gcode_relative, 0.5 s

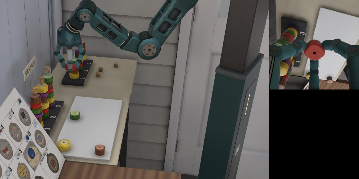R 462 262 185, 0 1 -100, -99 -15 0, 34, tips 0 -25 152, 23 13 152, -22 12 152. Base. Camera -451 1400 894, 42 -77 -48, -86 -51 6

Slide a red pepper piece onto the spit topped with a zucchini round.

G91 G1 X65.6 Y-97.4 Z21.3 A-0.2 B0.3 C-13.6 S18.8
